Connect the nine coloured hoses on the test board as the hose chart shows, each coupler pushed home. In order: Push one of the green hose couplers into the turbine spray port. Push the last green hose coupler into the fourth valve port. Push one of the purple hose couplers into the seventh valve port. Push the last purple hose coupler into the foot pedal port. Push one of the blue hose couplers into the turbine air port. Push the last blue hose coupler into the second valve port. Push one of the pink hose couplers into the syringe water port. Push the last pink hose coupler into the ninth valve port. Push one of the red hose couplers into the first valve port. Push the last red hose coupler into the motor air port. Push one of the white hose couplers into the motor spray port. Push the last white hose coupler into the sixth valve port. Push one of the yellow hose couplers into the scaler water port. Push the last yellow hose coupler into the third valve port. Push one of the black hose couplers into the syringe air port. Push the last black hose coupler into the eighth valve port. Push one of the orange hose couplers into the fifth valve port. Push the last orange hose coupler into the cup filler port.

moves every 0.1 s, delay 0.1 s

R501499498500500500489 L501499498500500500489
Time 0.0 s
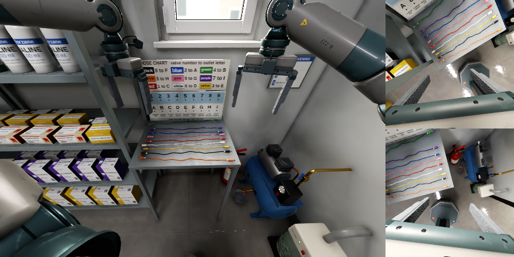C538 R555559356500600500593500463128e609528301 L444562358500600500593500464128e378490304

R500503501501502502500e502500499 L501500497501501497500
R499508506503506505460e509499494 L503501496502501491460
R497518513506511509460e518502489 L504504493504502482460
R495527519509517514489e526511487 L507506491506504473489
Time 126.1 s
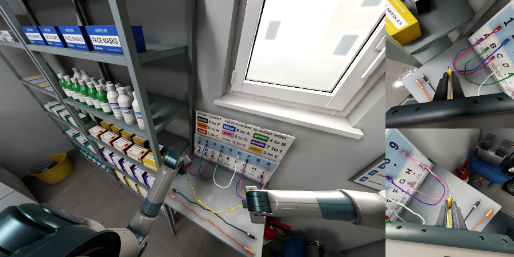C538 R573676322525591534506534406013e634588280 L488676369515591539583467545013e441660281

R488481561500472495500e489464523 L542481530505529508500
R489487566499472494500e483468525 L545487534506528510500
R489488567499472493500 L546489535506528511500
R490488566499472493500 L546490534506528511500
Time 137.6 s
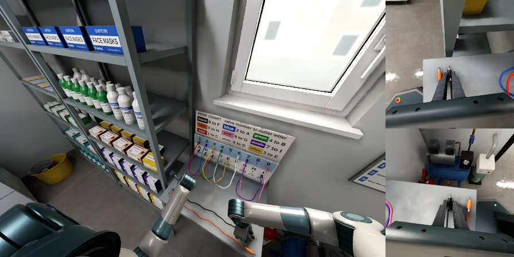C538 R574711297542590489452511413013e618616276 L471711355467590528546489588013e452663262

R500500500500500500500
hold
R500496499502500501500 L499496500500501497500
R500490499505499503500 L499490499501502493500
R500478499509496505500 L501479498501506489500e484501496
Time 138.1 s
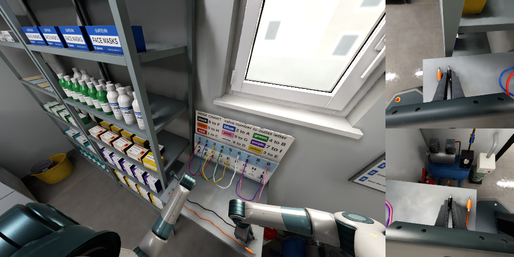C538 R574711297541591490452512413012e619616276 L471711355469591528546489588013e452663262

R501467501512491506500 L506468498501511487500
R502458507512484505500 L516457500502517487500
R504452516511478503500 L527451503503523489500
R506448523509474501500 L535448506504527491500
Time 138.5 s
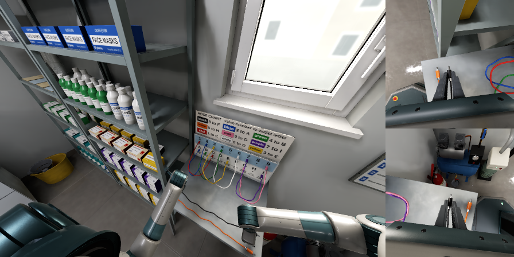C538 R575699299534594508463521410012e628610272 L474699355488594533556479580013e446663260

R506446526509472500500 L539447508505529492500e490497527
R507446527509471499500 L542446508505530492500e492496532
R506448528508470499500 L543447508505530492500e496494537
R508455534505470497500 L548454511505530494500
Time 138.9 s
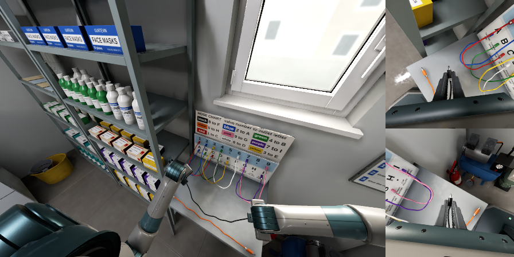C538 R577680308528592529496532405012e636595272 L488681357510591539578469554013e443662267

R510464540502470495500e514449505 L554464516505530495500
R513475549498471492500 L562475523505529497500
R516483556494472490500 L567483529504528498500
R518487560492472489500 L570488532504528498500
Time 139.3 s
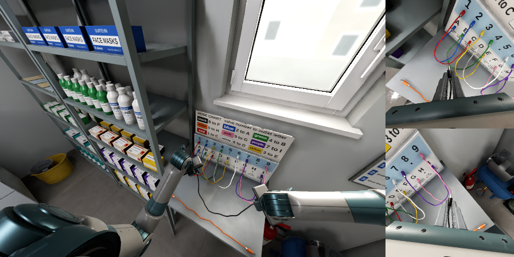C538 R581669323521589539532532411012e642578274 L508669364528588538590462521013e445659283

R518488561492472489500e488461522 L570489532505528499500
R518488560493472489500e486463522 L570489531505528498500
R517488559493472489500e483465523 L570489530506528498500
R517489557493472489500e480471524 L569491529505527498500
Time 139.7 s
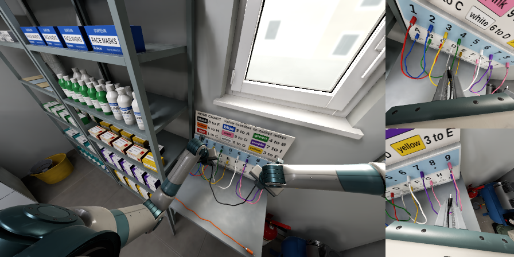C538 R588665345520590538564517425012e638563281 L533665375540586530592462487013e455652300

R517490555494474489500 L567494527505525499500
R514494546495479491500 L557505520504520499500
R510499533497485494500 L546520512503514499500
R506505519498491496500 L535535502502508499500
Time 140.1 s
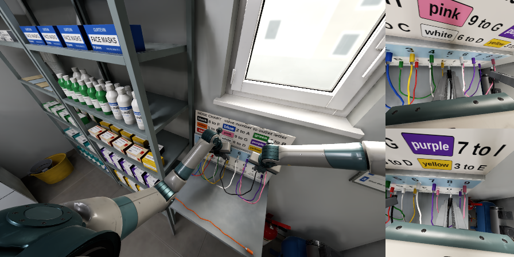C538 R593663363520591536585502447013e631554288 L556665384548585521583462460013e466642314

R503509509 L527546496
R502512503 L522551492
R501513503 L519552492
R501510503 L516544495
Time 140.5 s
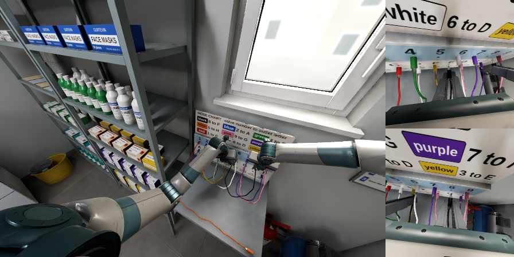C538 R595666367520591536588500452013e628556291 L566680384550584520581462455013e472642313

R501508504 L513533497
R502504504 L508519501
R502501504 L504508502
R501498503 L502501502
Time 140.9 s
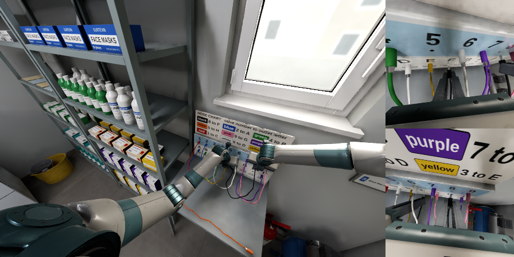C538 R596669369520591536588500452013e627558291 L570692383550584520581462455013e475642310

R500498502 L500499501
L500499501
L499499500
hold
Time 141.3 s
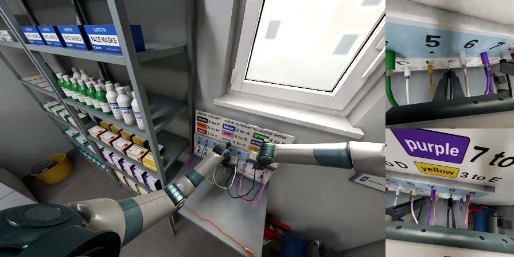C538 R596669370520591536588500452013e627559292 L571692384550584520581462455013e476642311

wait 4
L498499498
hold
hold
hold
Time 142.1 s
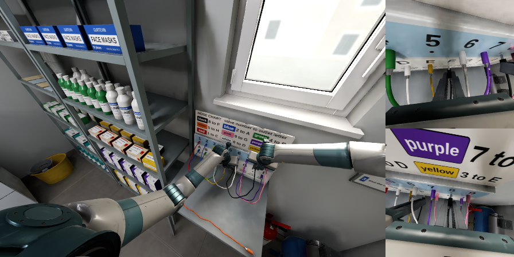C538 R596669370520591536588500452013e627559292 L571692384550584520581462455013e476642311

hold
R500498500 L500498501
R501498502 L501498503
R502498504 L502498504
R502499505 L502499505
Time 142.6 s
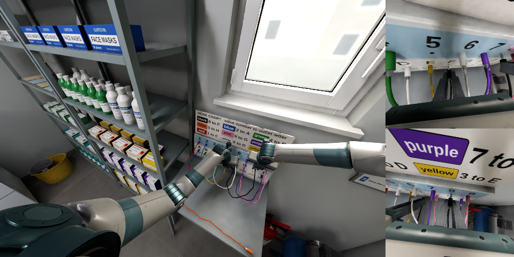C538 R597669371520591536588500452013e627558292 L571692385550584520581462455013e476642311

R502499505 L502499505
R502499505 L502498505
R503498506 L503499506
R504499507501500500500 L503499506
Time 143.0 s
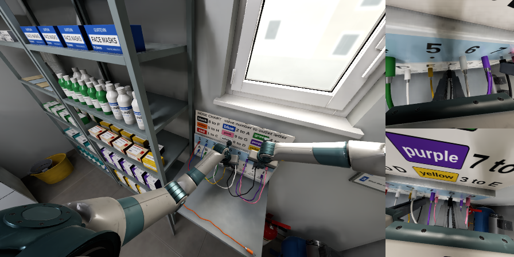C538 R598669373520591536588500452012e627559293 L572692387550584520581462455013e478640313

R504499508 L504499507
R504499508 L504499507
R505499509 L504499508
R506499511 L505499509
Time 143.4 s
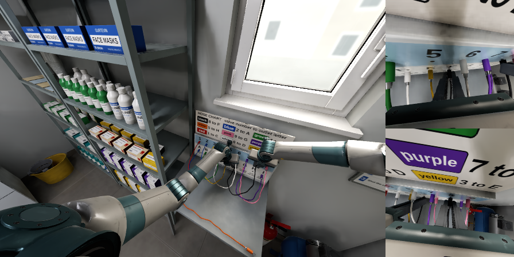C538 R599669375519591536588500452012e627559294 L574692389550585519581463455013e480638315

L505499509
hold
hold
hold
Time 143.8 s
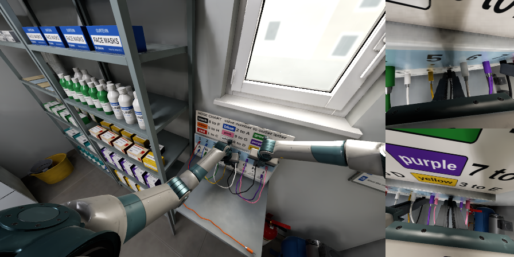C538 R599669376519592535588500452012e626560295 L574692390549585519581462455013e482637317

R501499502 L500499501
R498499497 L497499496
R498499496 L497499495
hold
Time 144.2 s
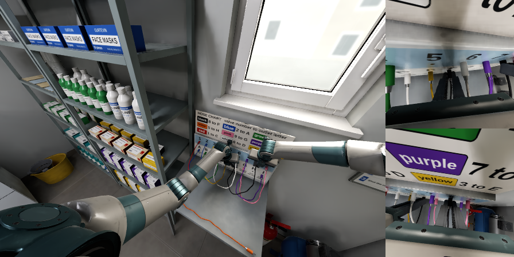C538 R598669374520591536588500452012e626559293 L573692389550584520581462455013e480638315

R498498496
hold
R498498497
hold
L497499496
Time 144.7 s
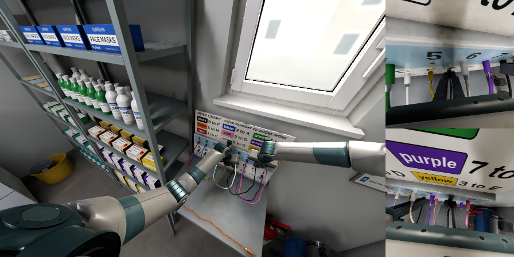C538 R598669373520591537588500452012e626559291 L573692388550584520581462455013e478639313

R498498498 L498498498500500500500
hold
hold
hold
R498498497500500500514 L498498498500500500515
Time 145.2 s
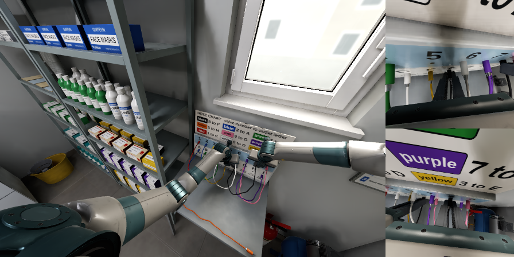C538 R598669374520591537588500452012e626559292 L573692388550584521581462455013e479639313

R498498497500500500506 L498498498500500500506
hold
L499499499
L499499499
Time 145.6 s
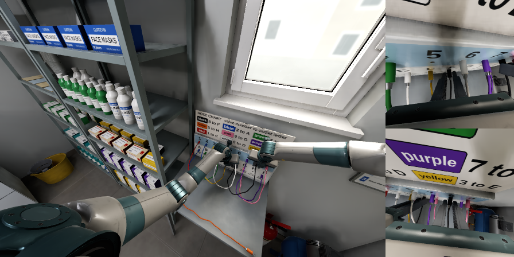C538 R598669374520591537588501452018e627559292 L573691388550584521581463455019e479639313

R499498499 L496494497
R498496496 L490487494500501500500
R496491494 L482475490
R495487492 L475463487
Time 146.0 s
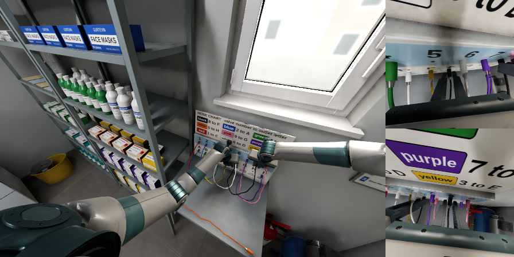C538 R598668373520591537588500452018e627559292 L572690387550584520581463455019e477640313

R494485492 L470453486
R494485491 L467450485
R493488486501503501500 L463455484499497500500
R492492478502508502505 L457464484499492501505
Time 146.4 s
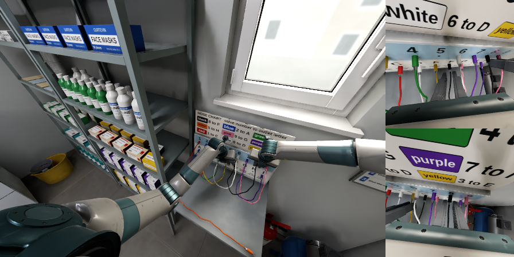C538 R597664371520591537588501452018e628556291 L563675383550584521581463455019e470643312

R488499463504515504500 L446479483498485501500
R484506449506522506500 L435493482498478501500
R481511439508527508500 L427504481498473501500
R480514434509530509500e514532483 L424509480498471502500
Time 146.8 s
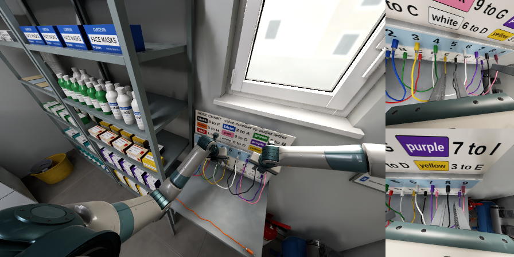C538 R593663359522590538579506439023e633557287 L545666377546585527587463469024e459649306

R480515433510530509500e511535484 L423511480498470502500
R480516434509531509500e507541485 L422512481498469502500
R480516434509531508500e503547486 L422513480498469502500
R480517435508531508500e498549488 L423515480498469503500
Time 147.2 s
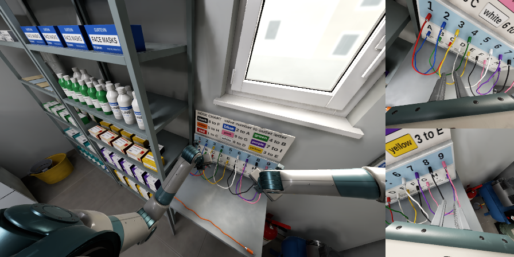C538 R587669337526588539550522416023e638569281 L518670370533586540593464502024e448657291

R481521437505531506500 L429520478498469504500
R482527441501531504504 L436525478497470506504
R482533445496532502500 L445532477496471507500
R482536447493532500497 L451536477496471509497
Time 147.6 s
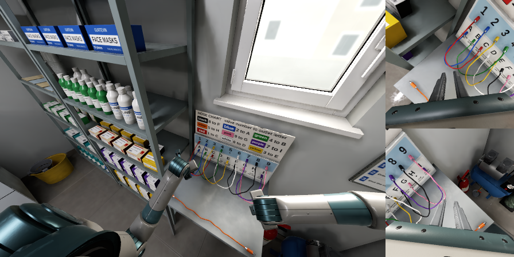C538 R580676314533588534513531406027e636587278 L494676363513588546587467537028e441661275

R481538449491532500500e471545504 L455539475495472509500
R481538449490531500500e471535506 L456539474495472510500
R481536452491530500500e476532501 L458538475495473509500
R483533455492528500500e480533493 L462535477496476508500
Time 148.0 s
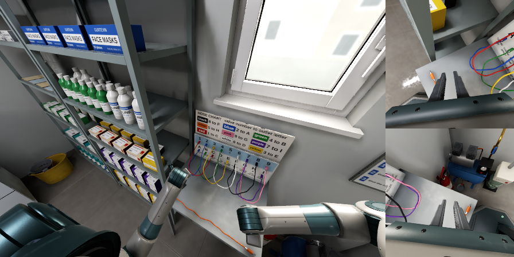C538 R574689296541591510475522406024e626604278 L477689355489591541572478566025e442663262

R486527465494521500500 L472527482497482506500
R491519477496513500500 L482519487498488505500
R495511489498506500500 L491511493
R498505496
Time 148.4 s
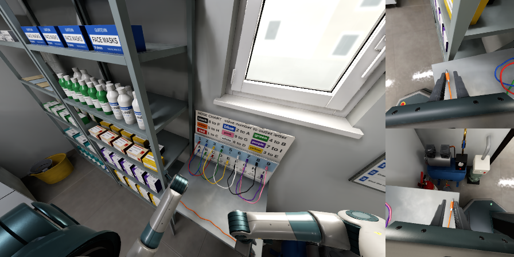C538 R569700283542590491450515415024e621614276 L466700348473591532555487582025e445663255

L498502499
hold
R500500499
hold
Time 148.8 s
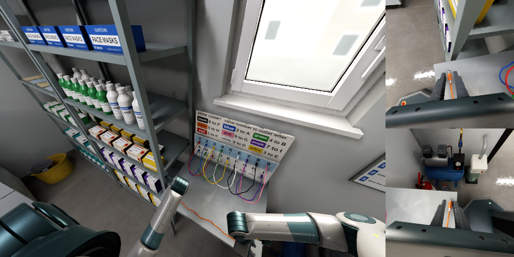C538 R569701282541590490448514415024e620615275 L465702348471590532554488584025e445663255

hold
hold
hold
L500499500
R500499500 L501499500
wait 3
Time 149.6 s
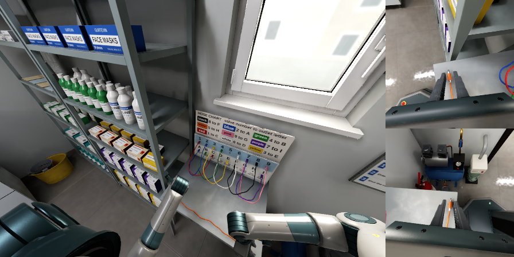C538 R569702282541590490449514415024e620615275 L466702348471590532554488583025e445663255

R498506500500501500500 L501506498500499500500
R497513500 L502513496
R496520501500501500500 L503520496
R497521501500501500500 L503521497501499500500e499500496
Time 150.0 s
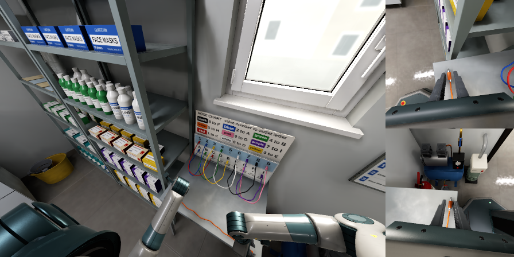C538 R568705283541590489448514416024e619616275 L466705347471590531553488584025e446663254

R498518501 L502518498
R498513500 L501513499
R499507500 L500507500500500499500
R500502500501500500476 L500502500500500499475
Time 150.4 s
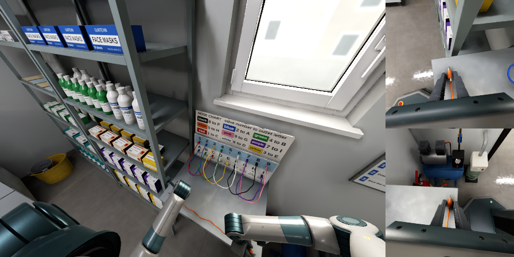C538 R568711283541590488447514416024e617619274 L467711347470590532552487584025e445663253

hold
hold
L500501500
L500500500
R501496500503499502500 L499496499500500497500
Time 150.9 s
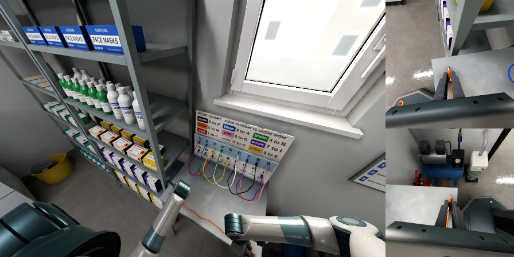C538 R568711283541590489447514416012e617619275 L467711347471590531552487584013e445663253

R501490501505496503500 L498490497500500494500
R502479503509492505500 L499478495500501489500
R503468506511487506500 L503467494501505487500
R505457514511480506500 L512457498502513487500e485499503
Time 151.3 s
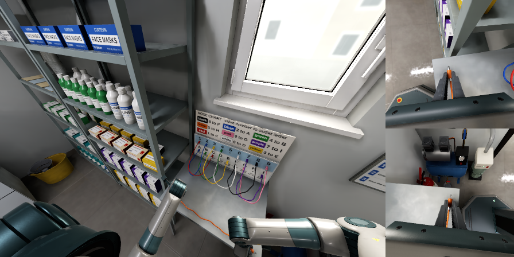C538 R568707284538593498452518414012e620617273 L467706346479593532551483584013e444663251

R508450524510475503500 L523451504503521489500e483499515
R509446530509471501500 L532446509503527491500e484499527
R510444534509470500500 L536444512504530492500e487498536
R510444535508469499500 L539445512504531493500
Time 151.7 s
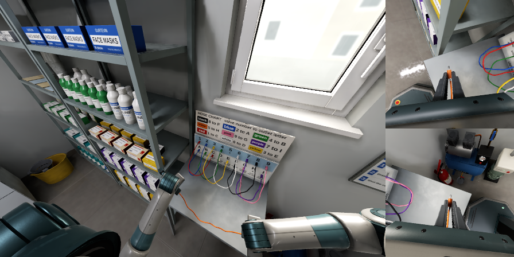C538 R571689293530593521479528406012e630604274 L475689348500593537568472568013e438663254

R511447536508470498500 L541447513505531494500
R514456540507471498500e526442496 L548455517505530498500
R519466545505472497500e526441492 L555465523505529502500
R525477553503473497500e522444489 L563477529505528506500
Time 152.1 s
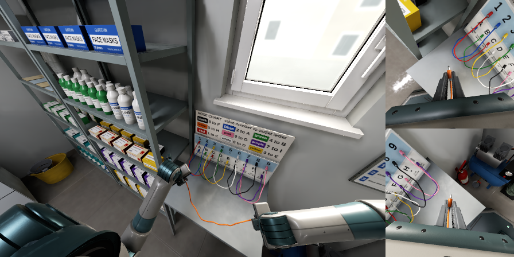C538 R575672307521590539515536408012e639584275 L491672353520590539587465536013e437662269

R529485557501474496500e521458483 L567485534505527509500
R531488559501474496500e518469480 L570489536505527510500
R530489559501474495500e514475484 L571489536505526511500
R530488559502474495500e511481486 L571489536506526511500
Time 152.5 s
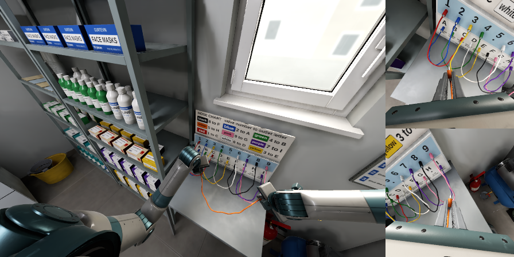C538 R585666327512588545545536418012e646568270 L515666365522590537597475503013e447657292

R530489558502474495500 L570489536506526511500
R530490558501474495500e502481499 L570490536506526510500
R529491557501475495500e497484506 L569490535506526510500
R522499552502478496500 L560493531505522508500
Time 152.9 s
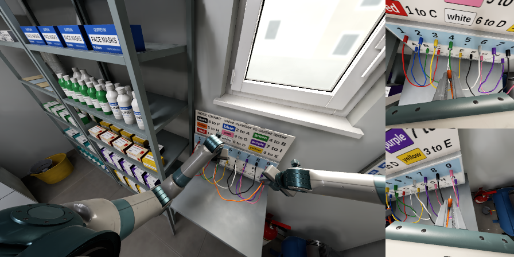C538 R596663348502588548571533438012e649560267 L540663379520591536595490471013e462645312

R515510544502483497500e490505515 L548497526504518507500
R503527532501489498500e487525517 L530504517503511504500
R493542521e483537520 L516509510502506501500
R486553514501498499500 L506513505
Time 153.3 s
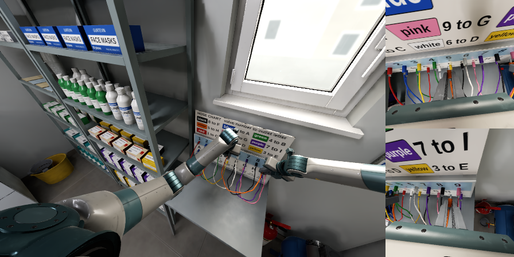C538 R601669363495587549582531453012e645561271 L555663387519591536588500453013e474634322

R484555511 L502513504
R486548510 L501512504
R489538509 L501509504
R495523506 L502505504
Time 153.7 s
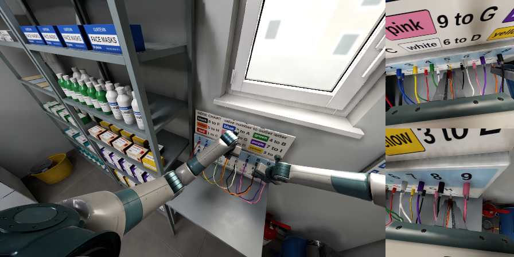C538 R597687368495587549583531454012e639575277 L557668389520591536587500451013e475634322

R498511505 L502501504
R500502503 L501500503
R499500501 L500499502
R499499500 L500499501
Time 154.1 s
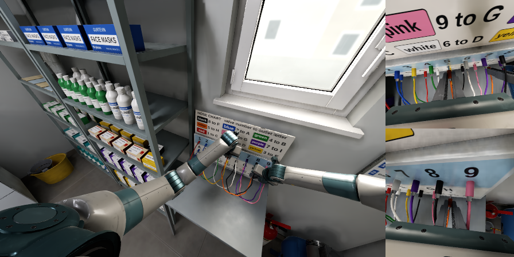C538 R596691370495587550583532454012e636580279 L558669391520591536587500452013e476633322

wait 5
R498499499 L498498499
hold
R497499499
L498499499
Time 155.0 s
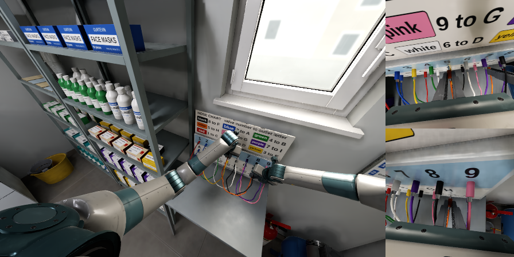C538 R596691370495587550583531454012e636580279 L558669391520591536587500452013e476633322

hold
hold
hold
R500498500 L499499501
R501498502 L500499503
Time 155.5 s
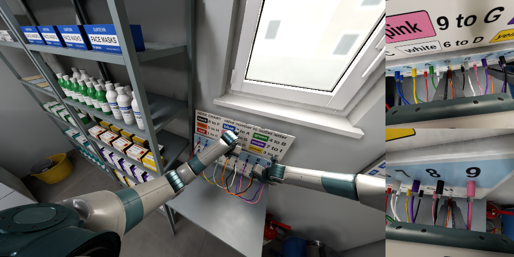C538 R596691370495587550583531454012e635580280 L558669391520591536587500452013e476633322

R502498504 L502499504
R502499505 L502499505
R502499505 L502499505
R502499505 L502498505
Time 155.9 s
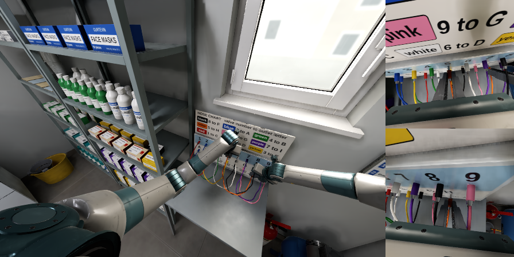C538 R597691372495587550583531454012e635580280 L559669393520591536588500452013e477632323

R502498505 L502498506
R503498506 L503499507
R503498507 L503499508
R504498508 L503499507501500500500
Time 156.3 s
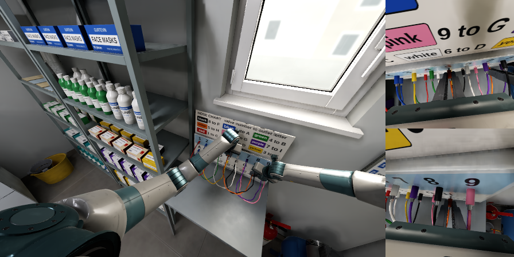C538 R598691374494587549583531454012e634579282 L560669395520591535587500451013e479631324

R504498508 L503499508
R505498510 L504499510
L504499509
hold
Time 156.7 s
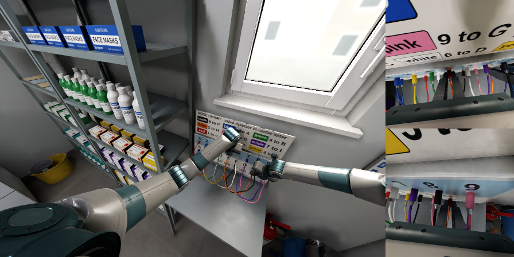C538 R599691376494587548583531454012e633579284 L561669397519592535587500451013e481629326

hold
hold
hold
R500499501 L499499501
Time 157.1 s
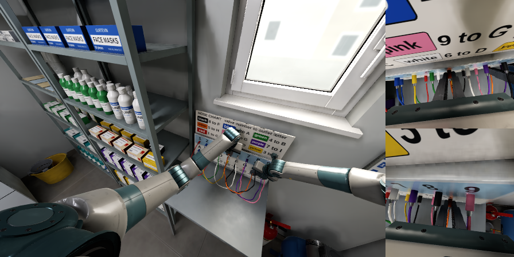C538 R599691376494587548583531454012e633579285 L561669397519592535587500451013e481628327

R497499497 L497499497
R497499496 L497499496
hold
hold
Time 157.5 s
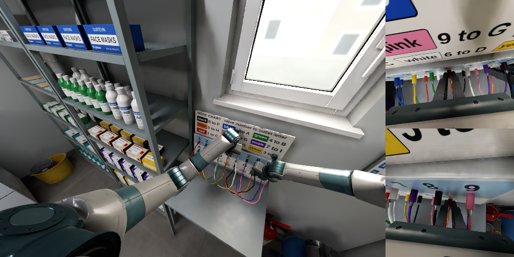C538 R598691374495587550583531454012e633579282 L560669395520591536587500451013e479630324

hold
R498499497499500499514 L497498497500500500514
R498499497499500499507 L497498497499500500506
hold
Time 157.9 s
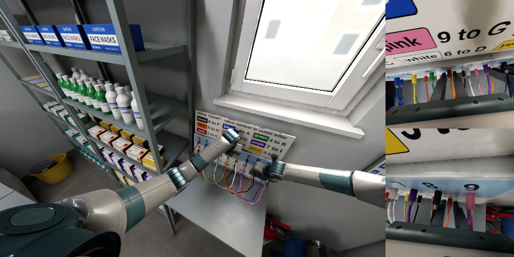C538 R598691374495587549583531454023e634579281 L560669395520591536587500451024e478630323

L498499499500500500500
R498495497e499496502 L499499499
R498490494e503492499 L499497498
R499479487e510485493 L498493497
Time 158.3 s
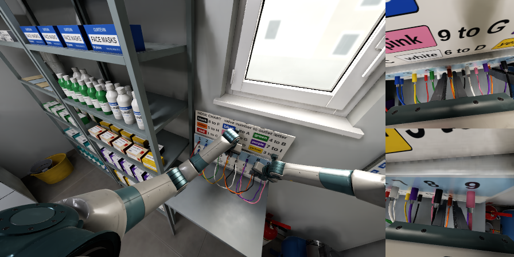C538 R598691374495587549583531454019e634579282 L560669395520591536587500451019e479631324

R499467478e518479485 L496489494
R500456472e523472479 L495486493
R499451468e525469475 L494485492
R497452467500501500500e522470476 L490485491500499500504
